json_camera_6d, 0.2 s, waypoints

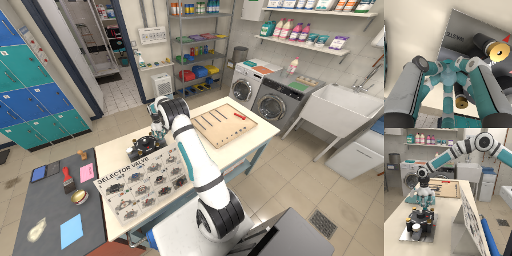R -242 58 1022, 0 72 69, -100 0 1, 21, tips 0 -18 145, 17 -6 146, 12 15 145, -11 15 145, -17 -5 145. Base. Head -33 44. Camera 856, 0 -71 -70
{"arm": {"position": [-0.242, 0.058, 1.022], "rotation": [-0.006, 0.695, -0.719, -1.000, -0.001, 0.007], "gripper": 0.021, "thumb": [0.000, -0.018, 0.145], "index": [0.017, -0.006, 0.146], "middle": [0.012, 0.015, 0.145], "ring": [-0.011, 0.015, 0.145], "little": [-0.017, -0.005, 0.145]}, "base": [0.000, 0.000, 0.000], "head": [-0.584, 0.776]}

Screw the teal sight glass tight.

{"arm": {"position": [-0.241, 0.058, 1.022], "rotation": [-0.760, 0.445, -0.473, -0.650, -0.534, 0.541], "gripper": 0.008, "thumb": [0.000, -0.005, 0.138], "index": [-0.002, 0.002, 0.133], "middle": [-0.001, -0.001, 0.133], "ring": [0.000, -0.001, 0.133], "little": [0.003, 0.000, 0.133]}, "base": [0.000, 0.000, 0.000], "head": [-0.584, 0.776]}
